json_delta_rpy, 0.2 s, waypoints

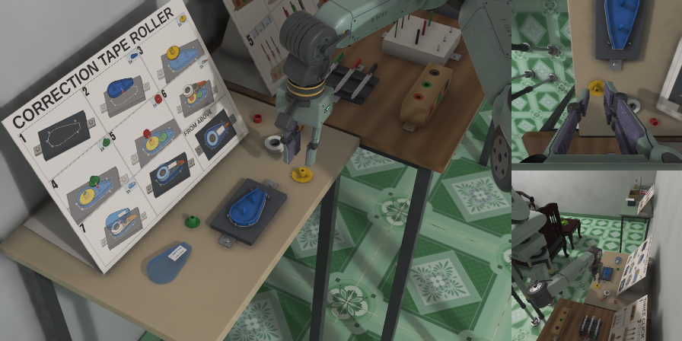R 586 109 849, 0 1 -100, 99 14 0, 24. Camera 61 898 1755, 44 -55 -71, -78 -62 -1

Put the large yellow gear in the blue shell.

{"arm": {"position": {"x": -1.7, "y": -8.2, "z": -18.5}, "rotation": {"roll": -0.3, "pitch": 0.2, "yaw": 0.0}}}
